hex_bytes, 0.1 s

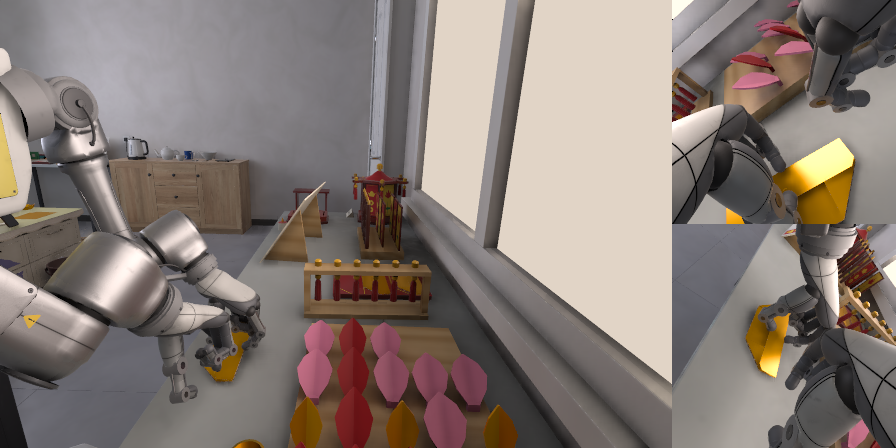R -184 359 422, 17 98 -7, 28 2 96, 26, tips 15 21 122, 17 80 124, 7 47 80, -11 44 72. L -179 396 555, -3 100 0, -100 -3 1, 12, tips 16 -31 122, 18 -70 123, 7 -47 74, -11 -44 65. Base. Camera 412, 1 27 96, 100 -2 0

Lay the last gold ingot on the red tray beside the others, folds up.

7FD7FC7FF800800800BDB80080080080080080080080080080080080074D7ED7AD800800800FFF800800800800800800800800800800800800800800800
